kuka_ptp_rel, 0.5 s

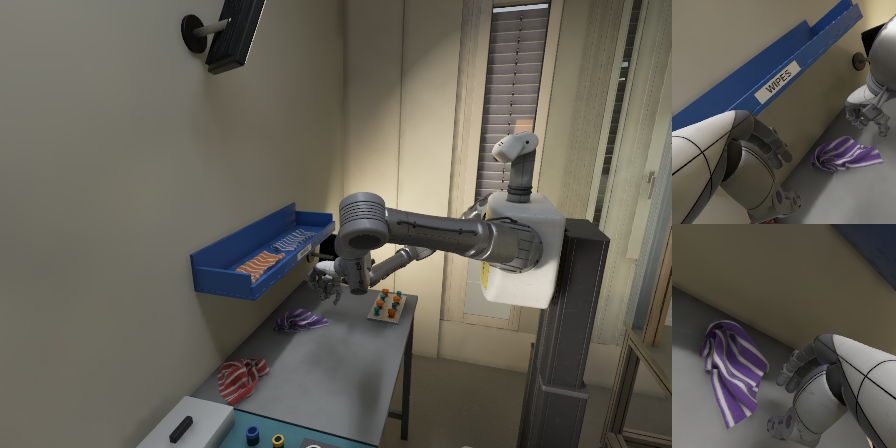R joints 44 34 -63 97 10 -80 86, 700 -144 101, 13 -3 -99, 96 -26 13, 38, tips 14 24 134, 25 78 135, 7 78 135, -11 79 131. L joints 98 57 -125 121 -1 -43 121, 635 89 263, 28 -13 -95, -86 41 -31, 37, tips 14 -24 134, 25 -77 135, 7 -77 135, -11 -77 131. Torso joints 853. Base. Camera 216 1178 831, 31 -91 -28, -95 -32 -1

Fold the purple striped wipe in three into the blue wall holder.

R: PTP_REL {A1 1.09, A2 -8.49, A3 -0.42, A4 -14.78, A5 -1.46, A6 1.00, A7 4.79}
R: GRIP(38.2)
L: PTP_REL {A1 0.05, A2 0.00, A3 -0.02, A4 0.12, A5 0.02, A6 -0.12, A7 -0.01}
